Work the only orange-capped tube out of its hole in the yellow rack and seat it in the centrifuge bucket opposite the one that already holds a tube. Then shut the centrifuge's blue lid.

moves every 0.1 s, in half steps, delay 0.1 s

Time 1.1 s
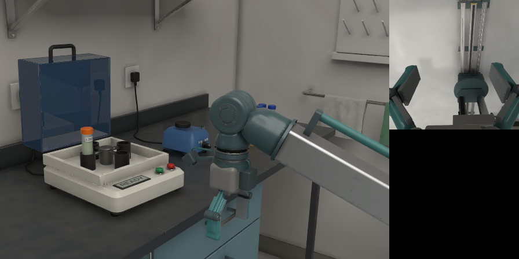C515 R521605458500600500556500583096e542558449

hold
R500498500
R500490500e500490500
R500478500e500478500
R500466500e500466500
R500456500e500456500
R500446500e500446500
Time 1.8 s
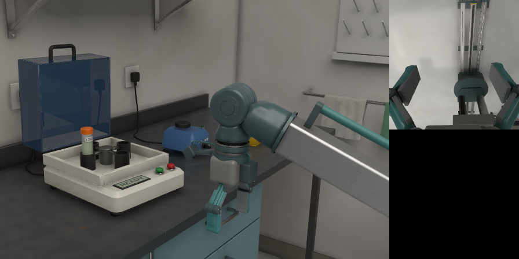C515 R521600458500600500556500583096e542555449

R500436500e499436499
R500436500e499436499
R500440500e500440500
R500446500e500446500
R500448500e500448500
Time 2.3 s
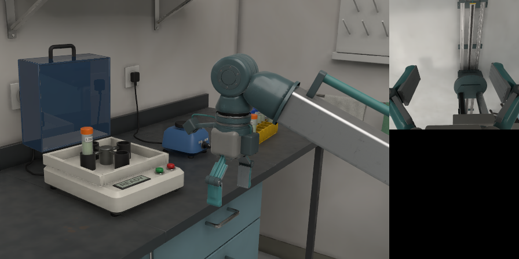C515 R520587458500600500556500583096e542542449

R500448500e500448500
R500446500e500446500
R500446500e500446500
R500446500e500446500
R500446500e500446500
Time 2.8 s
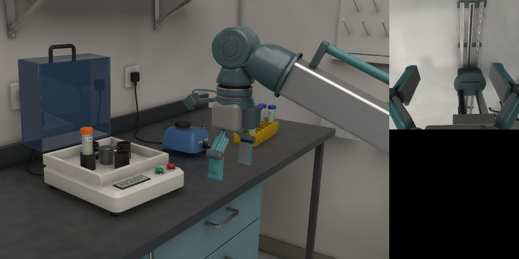C515 R521574458500600500556500583096e542527449

R500446500e500446500
R500444500e500444500
R500446500e500446500
R500446500e500446500
R500448500e500448500
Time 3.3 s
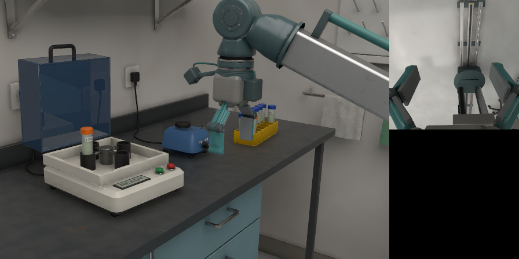C515 R520563458500600500556500583096e542517449

R500448500e500448500
R500450500e500450500
R500450500e500450500
R500454500e500454500
R500462500e499462499
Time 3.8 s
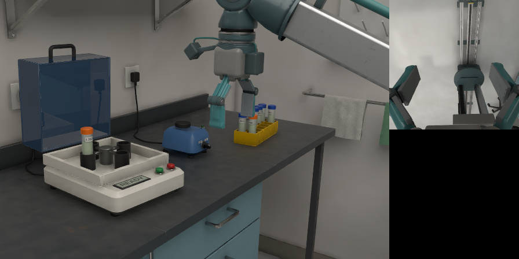C515 R520552458500600500556500583096e542506449

R500474500e501472501
hold
hold
hold
hold
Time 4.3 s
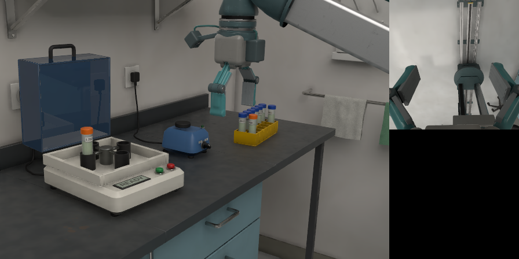C515 R521547458500600500556500583096e542501449

hold
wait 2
B503500497
B510500493
B518500487
B527500481
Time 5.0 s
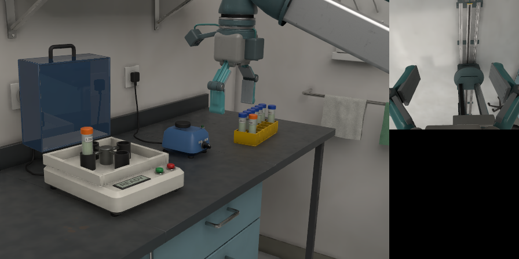C515 R520547462500600500557500582096e541500452

B534500475
B541501470
B548503465
B554504461
B559505457
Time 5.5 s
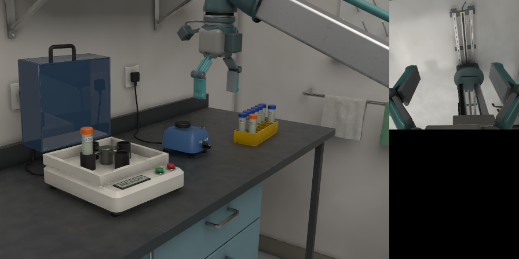C515 R513547495500600500566500575096e534500480

B563508454
B566511452
B569514450
B570517449
B570519448
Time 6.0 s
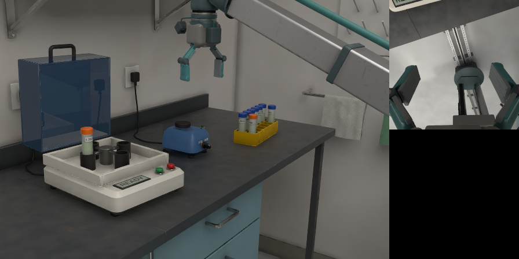C515 R507547554500600500579500561096e524500539

B569522448
B567524449
B563525452
B558527454
B554527457
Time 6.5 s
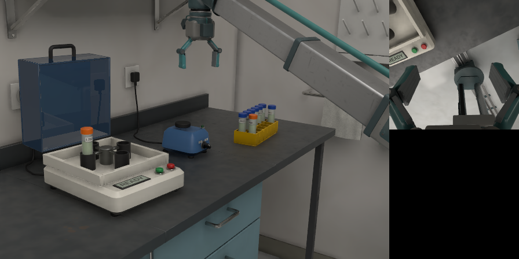C515 R506547600500600500588500547096e521500578

B549525460
B542524465
B535522469
B529519474
B523516480
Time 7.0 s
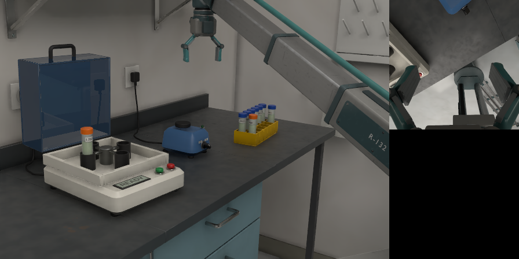C515 R510547634500600500594500534096e522500615

B516511486
B509507491
hold
hold
hold
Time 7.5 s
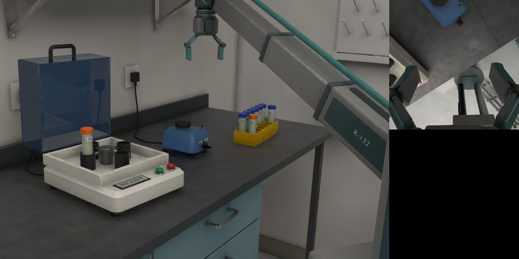C515 R511547641500600500595500532096e523500621

hold
hold
R518514514500494500460
R537530529500486500460
R560548548500478500460
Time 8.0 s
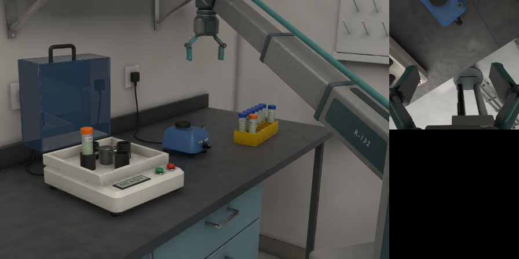C515 R514549643500600500594500535095e525502623

R572558558500472500500
R580562564500470500465
R583564567500470500500
R583566567500470500500
R583564565500468500500
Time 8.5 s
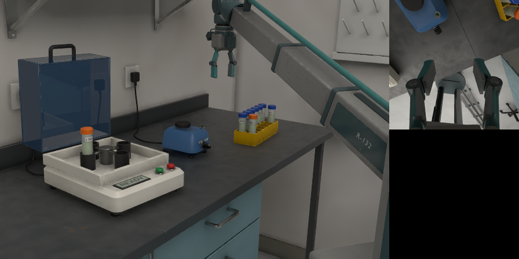C515 R529561655500600500585500552054e537512632

R583566565500468500500
R583564567502468500500
R583566567502470498500
R583566567502470498500
R582564564500470498500
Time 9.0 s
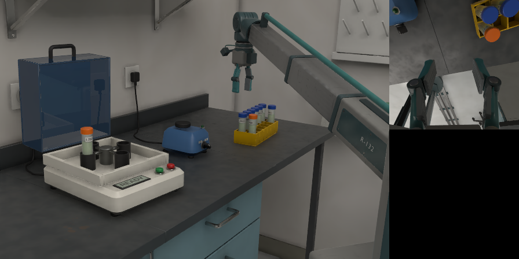C515 R547576670500600500570500571054e553525646

R578562561500470500500
R567552553500474500500
R553542543500480500500
R532524524500488500500
R514512511
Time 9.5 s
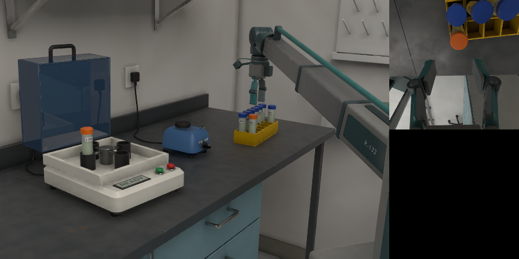C515 R562588682500600499554501584054e567536658

hold
hold
hold
R488516508500496500500
R479534514500494500500
R472552517500492500500
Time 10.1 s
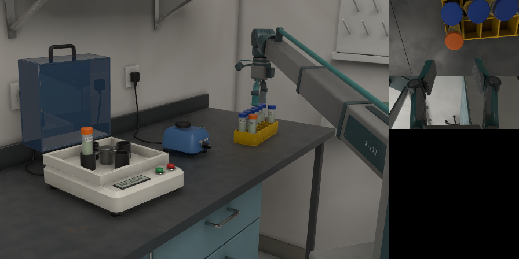C515 R563589683500600500553500585054e569538659

R477560516500492500500
R484558509
R493556505
R498548502
R500540500
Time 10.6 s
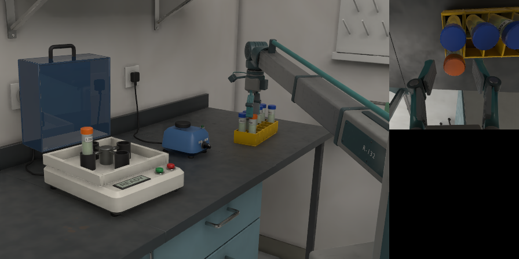C515 R558603686500600499549501587054e565551662

R500526500
hold
hold
hold
hold
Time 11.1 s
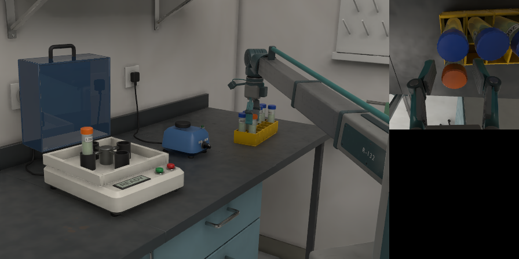C515 R558607686500600500549500587054e565554662

R500500500500500500460
R500500500500500500460
R500500500500500500460
R500500500500500500460
R500500500500500500464
hold
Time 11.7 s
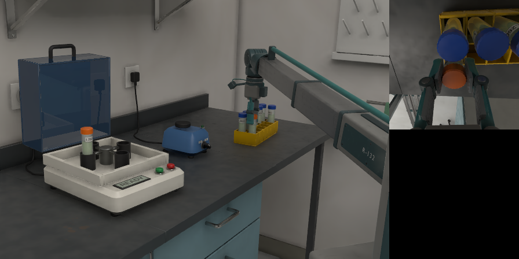C515 R558607686500600500549500587030e565554662

R500496500
R500480500
R500458500
R500440500
R500428500
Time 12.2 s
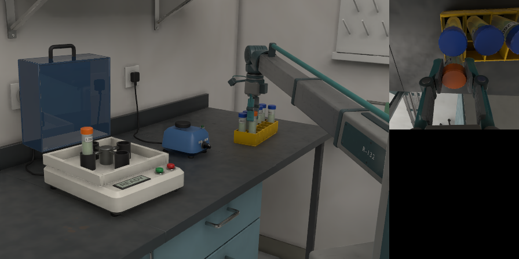C515 R558603686500600500549500587030e565551662

R500414500
R500396498
R498386498
R491384492
R471402472500496500500
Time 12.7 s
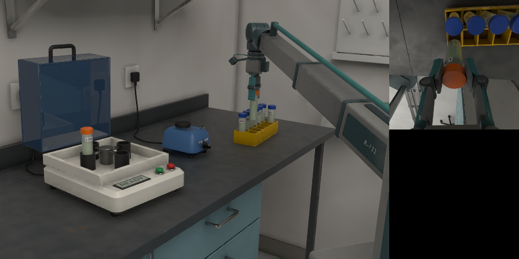C515 R558582685500600500549500587030e565533662

R445426447500494500500
R423458424500490500500
R411484412500490500500
R406498407500490500500
R404502407500490500500
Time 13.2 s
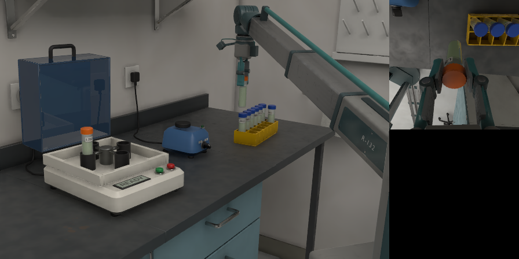C515 R544569672500600500544500590030e554520651

R402502406500488500500
R404502407500488500500
R404502407498488500500
R404502407498490500500
R402502406500490500500
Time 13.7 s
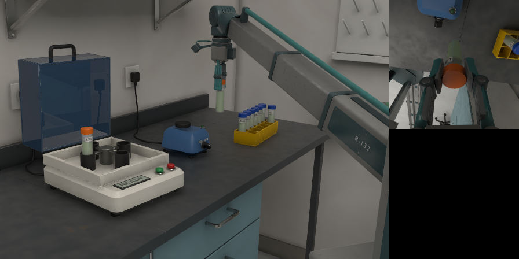C515 R523570651500600500536500593030e535521631

R402502406500490502500
R404502407500488502500
R406502407500488502500
R404502407500488500500
R402502406500490500500
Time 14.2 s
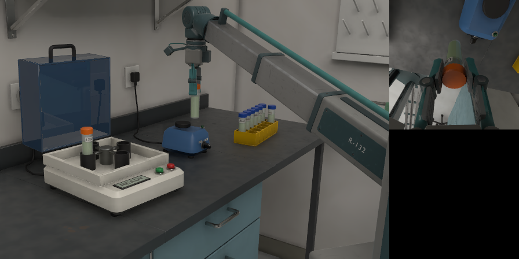C515 R501570630500600500528500596030e517521612

R402502406498490500500
R404502407498490500500
R404502407500488500500
R404502407500488500500
R404502407500488502500
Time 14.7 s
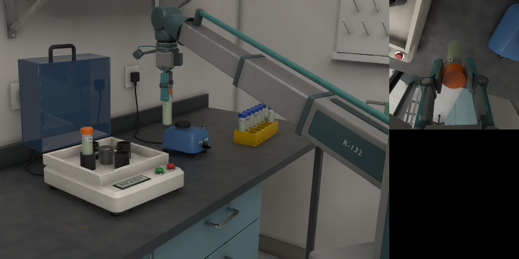C515 R480571609501600500520500598030e497522593

R405502409500490502500
R405502409500490502500
R409502412500490500500
R421502424498490500500
R438500440
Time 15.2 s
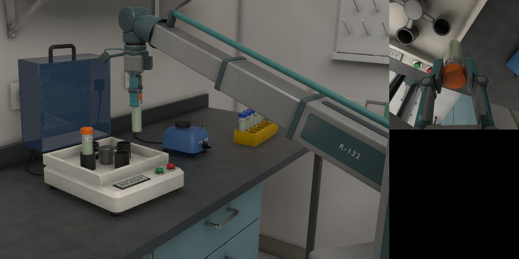C515 R459571589500600500512499599030e479522575

R464500465500496502500
hold
hold
hold
R494514509
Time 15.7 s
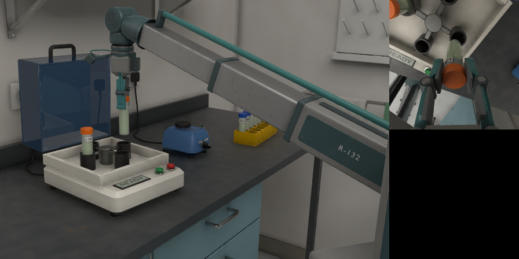C515 R453571583500600500509500600030e472522568

R491528517
R491540517
R494542509
R500542502
R500544500500502500500
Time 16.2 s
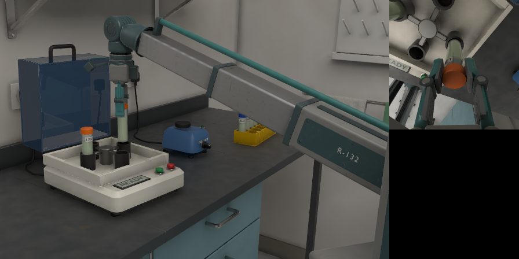C515 R451579585500600500509500600030e471529570

R500548500
R496564501
R494566501
R496542499
R503512496
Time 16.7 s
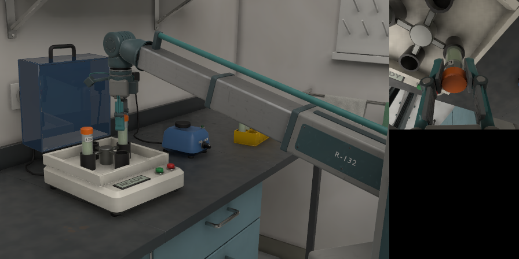C515 R451589585500600500510500600029e471537570

hold
hold
hold
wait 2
R500500500500500500519
hold
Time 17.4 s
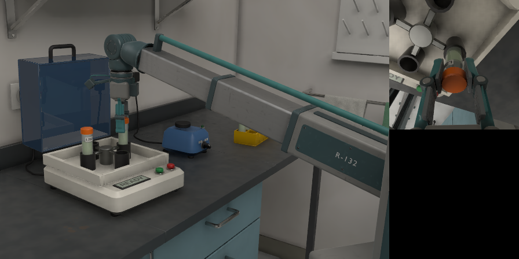C515 R452589585500600500510500600029e471539570

hold
hold
hold
hold
R500486500
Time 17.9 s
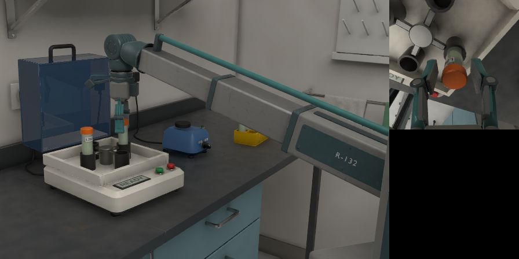C515 R452589585500600500510500600048e471539570

R500460500
R498434500504496501500
R496416497511490504500
R494416497521482508500
R494426497526478511500
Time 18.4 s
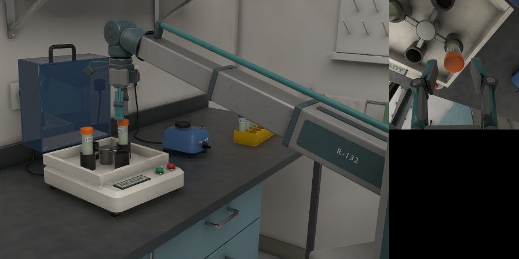C515 R451576585497600506505494600048e471527567

R493438497530474512500
R493446497532474512500
R491446494534472515500
R491446492534472515500
R491446494534472515500
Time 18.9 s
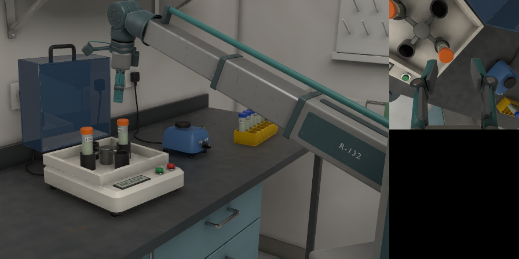C515 R449564584486596526488473595048e476519557

R491444494534474515500
R491446496534474515500
R491444494534474513500
R489444496534474513500
R487444495534472515500
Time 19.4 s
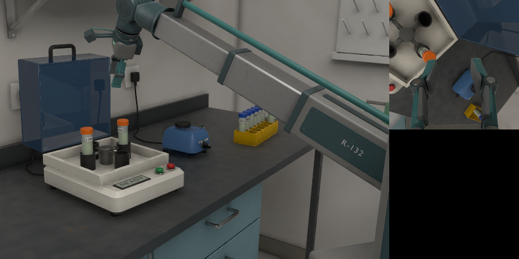C515 R447552582469584544474448581048e483514546

R484446499532472514500
R480446500532472514500
R471446505534474515500
R459446511534474515500
R443450520532474514500
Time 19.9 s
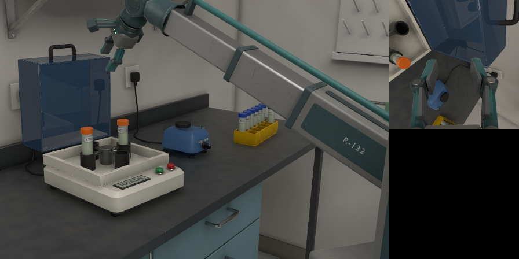C515 R443540582450567555466427559048e490512539

R423452530530474512500
R405460541528478511500
R393468549524482511500
R399476548519486508500
R417482541513488507500
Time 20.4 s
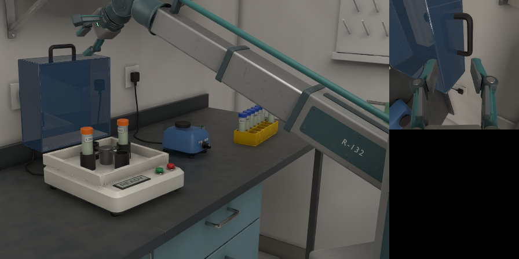C515 R424530590435550558464413535048e482512544

R444490528509492504500
R471496515
R491498504
hold
hold
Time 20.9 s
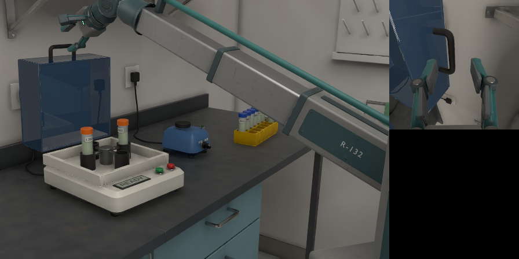C515 R414528595432545557465411529048e472512550

hold
R490508510500500500482
R478518518
R468526529
R466530530
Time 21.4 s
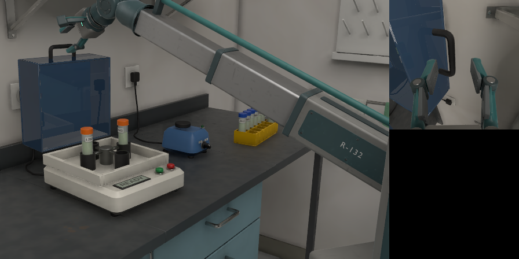C515 R412530597432545557465411529045e471513551

R468528529
R473524525
R483514517
hold
hold
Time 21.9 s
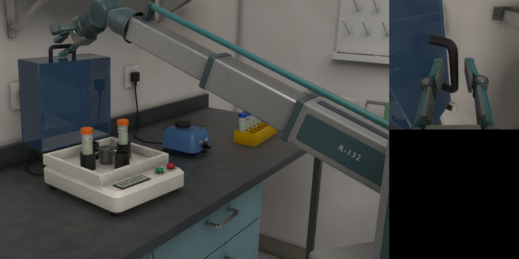C515 R406535602432545557465411529030e465518557

hold
R500500500500500500470
hold
hold
hold
hold
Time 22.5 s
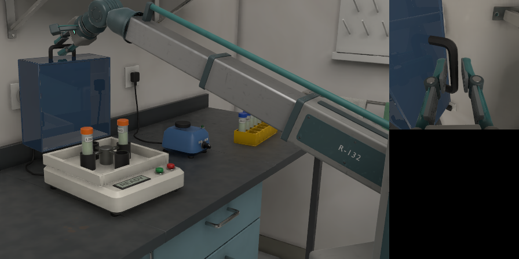C515 R406535602432545557465411529011e464518557

hold
R502500498
R514498488
R530494473498500500500
R554492453
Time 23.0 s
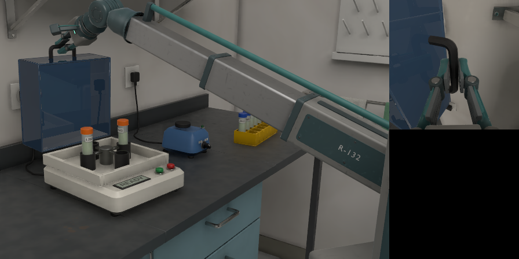C515 R407535602432545557465411529011e465518556

R573494438496500497500
R585498426497500495500
R592506422495500495500
R595518418
R595526418495500495500
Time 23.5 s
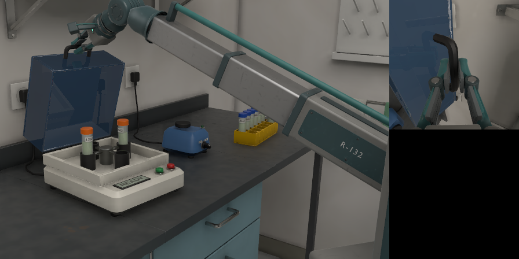C515 R426534586433547557464412530011e483517541

R592538420495500495500
R590546423495500495500
R587554425495500495500
R583562428495500495500
R578570431495498495500
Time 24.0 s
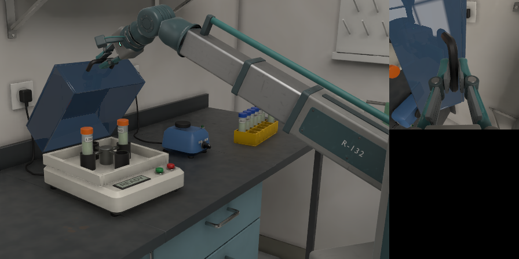C515 R444542571434550556462413532011e499523528

R575578435495498495500
R571586438495500495500
R566592443
R559596448497500495500
R554600453497500495500
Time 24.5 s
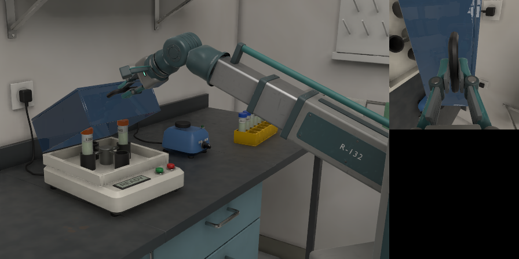C515 R462562556435553554459415534011e518541513

R546600460495500495500
R539596465
R530582473497500495500
R520564479
R513548486
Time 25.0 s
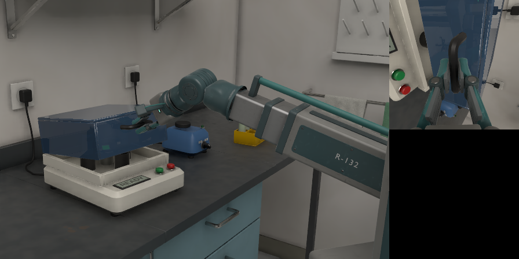C515 R469581549437556553457417536011e526555507

R510540490498500498500
R508534491
R505528493
R503518494
hold
